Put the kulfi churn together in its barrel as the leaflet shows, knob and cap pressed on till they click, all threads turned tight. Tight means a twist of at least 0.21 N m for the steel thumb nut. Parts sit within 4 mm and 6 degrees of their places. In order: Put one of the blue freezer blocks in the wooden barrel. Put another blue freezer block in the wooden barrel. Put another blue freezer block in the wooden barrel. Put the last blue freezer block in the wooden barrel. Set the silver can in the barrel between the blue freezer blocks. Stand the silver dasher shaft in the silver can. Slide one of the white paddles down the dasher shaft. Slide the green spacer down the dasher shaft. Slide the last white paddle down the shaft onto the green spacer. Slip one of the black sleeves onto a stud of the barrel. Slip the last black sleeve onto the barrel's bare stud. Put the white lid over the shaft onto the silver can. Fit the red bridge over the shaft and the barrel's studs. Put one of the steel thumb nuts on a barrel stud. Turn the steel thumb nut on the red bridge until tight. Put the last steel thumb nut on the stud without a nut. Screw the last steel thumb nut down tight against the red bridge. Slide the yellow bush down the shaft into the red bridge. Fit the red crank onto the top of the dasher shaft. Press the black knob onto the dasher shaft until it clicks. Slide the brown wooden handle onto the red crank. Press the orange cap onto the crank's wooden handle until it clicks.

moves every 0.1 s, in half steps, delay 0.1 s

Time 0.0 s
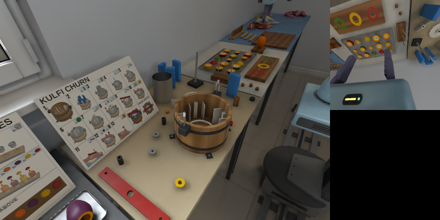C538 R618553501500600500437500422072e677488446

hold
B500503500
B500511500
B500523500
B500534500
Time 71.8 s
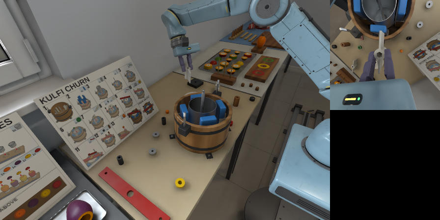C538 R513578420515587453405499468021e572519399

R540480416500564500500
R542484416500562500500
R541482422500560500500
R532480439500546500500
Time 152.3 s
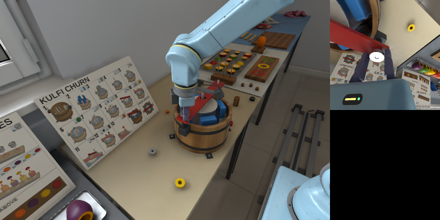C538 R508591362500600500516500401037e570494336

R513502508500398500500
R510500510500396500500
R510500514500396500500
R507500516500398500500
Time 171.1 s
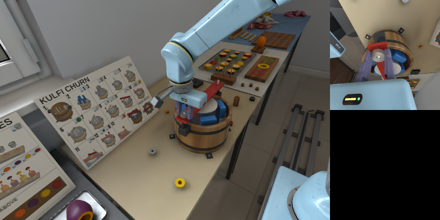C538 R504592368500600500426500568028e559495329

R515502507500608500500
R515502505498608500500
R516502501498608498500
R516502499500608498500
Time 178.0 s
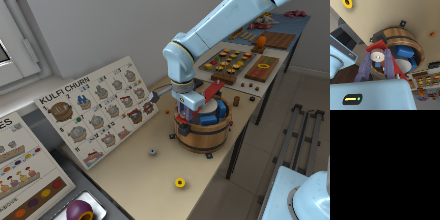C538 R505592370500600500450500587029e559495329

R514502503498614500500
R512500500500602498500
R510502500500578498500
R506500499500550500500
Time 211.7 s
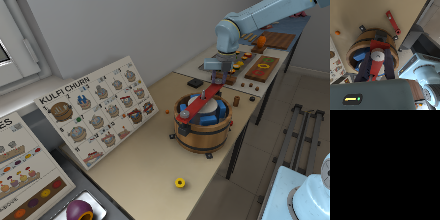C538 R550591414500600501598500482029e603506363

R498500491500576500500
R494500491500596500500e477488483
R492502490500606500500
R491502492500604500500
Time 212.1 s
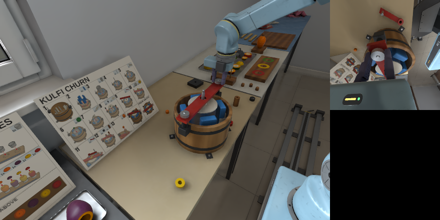C538 R548591412500600500570500428029e599503360

R489502494500604500500
R488502498500604500500
R488502500500604500500
R489502502500606500500
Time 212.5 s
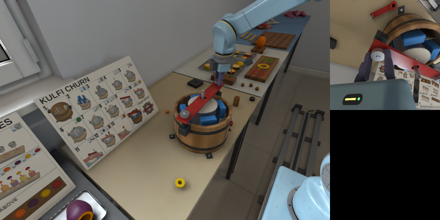C538 R546591411500600500498500400029e592501357

R489502504500606500500e474498495
R491502506500610500500e476500498
R492502509500612500500e474500497
R494502511500612500500e472500497
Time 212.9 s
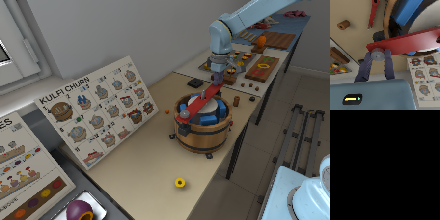C538 R543591413500600500426500432029e586500355

R498502512500612500500e474502497
R500502512500610500500e476502498
R502502513500610500500e476502498
R506502511500610500500e478500498
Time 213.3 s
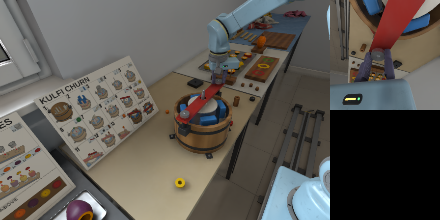C538 R542591416500600500400500510029e580500354

R508502512500612500500
R510502510500612500500
R511502506500610500500
R513502505500610500500
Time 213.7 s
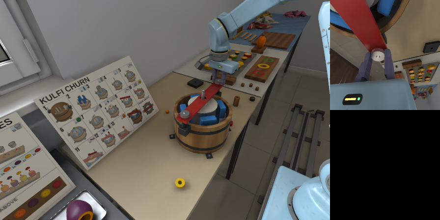C538 R544591418500600500440500580029e575500354

R514502503500612500500
R514502499500610500500
R513502496500610500500e486498489
R513502494500610500500e488498488
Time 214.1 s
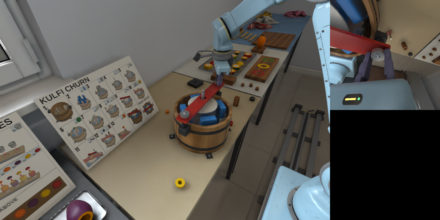C538 R547591419500600500520500598029e570500351

R512504492500610500500e483498485
R510504490500610500500e479498484
R506504489500596500500e482498486
R504504491500572500510
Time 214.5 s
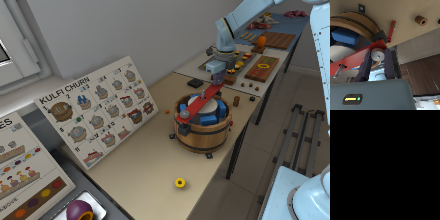C538 R549591417500600500585500552029e567500348

R503504494500544500507
R504502499500518500500
R506500501
hold
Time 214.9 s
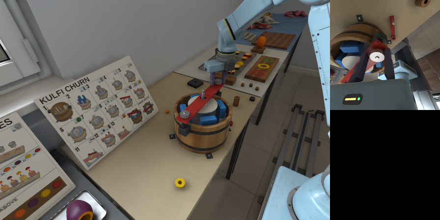C538 R550592416500600500596500526039e565500347

hold
hold
hold
R499500504500476500500
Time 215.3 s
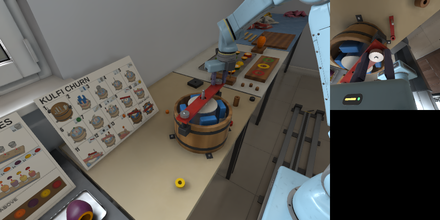C538 R550592416500600500596500527036e565500347

R497500507500448500500
R494500511500420500500
R490500510500400500500
R488500512500388500500
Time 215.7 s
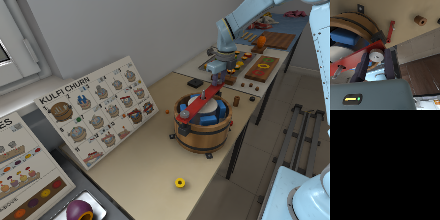C538 R550592418500600500574500567036e567500348

R484500509500386500500
R483500505500386500500e523504519
R484500501500386500500e523502517
R484500497500388500500e520502512
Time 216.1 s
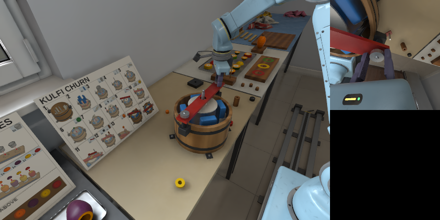C538 R546592419500600501497499600036e571501352

R483500493500388500500e517502509
R485500491500386498500e519502508
R488500488500386498500
R490500486500386500500
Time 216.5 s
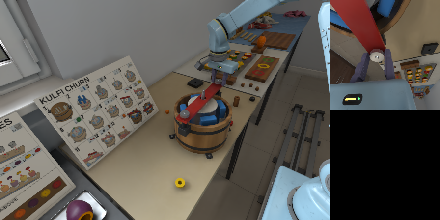C538 R543592418501600501422500563036e575501354

R495498485500388500500
R499500484500388500500
R501500484498392500500
R505500485500392500500
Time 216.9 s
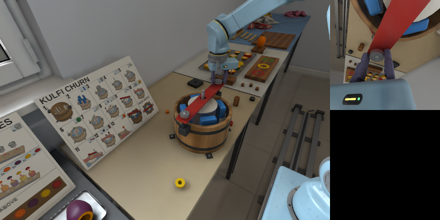C538 R542592414500600500401500484036e580500355

R507500485500392500500e532498504
R511500486500392500500
R514500490500392500500
R514500492500392500500
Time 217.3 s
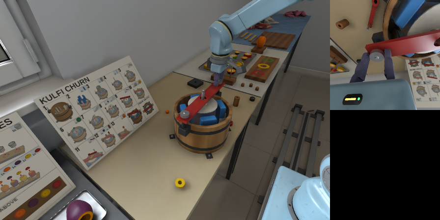C538 R544592411500600500445500417036e586500355

R515500495500396500500
R516500499500398500500
R516500503500398500500e536508513
R515500505500398500500e537512517
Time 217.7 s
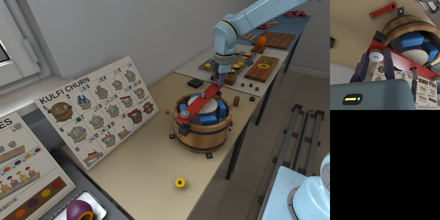C538 R547592411500600500521500402036e592500356

R515500509500396500500
R510500510500402500500
R508500510500418500500
R505500507500440500484
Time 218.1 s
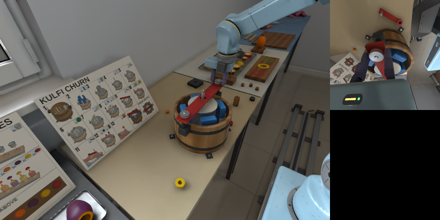C538 R550592412500600500582500443036e600503360

R499500506500470500500
R495502505
R500500502498500498500
hold
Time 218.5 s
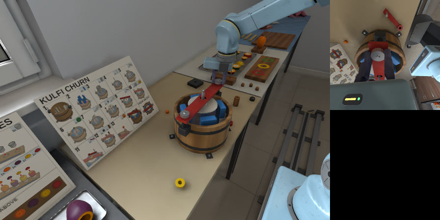C538 R549592413500600500592500461028e601505362

hold
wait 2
R500500498500524500500
R499502496500550500500
R495502493500576500500
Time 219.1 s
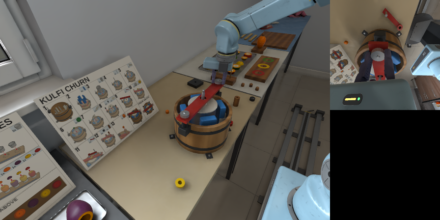C538 R549592413500600500589500455028e601504362

R493502493500594500500e476488485
R491502494502604500500e474490485
R491502496502606500500e472490487
R488502498500606500500
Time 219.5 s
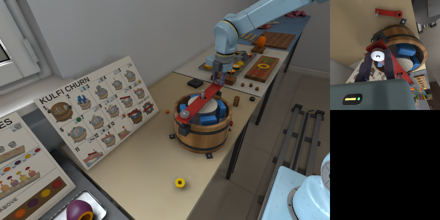C538 R547592412500600500543500410028e596502359

R488502500500610500500
R489502502500610500500
R491502504500608500500
R491502506500610500500
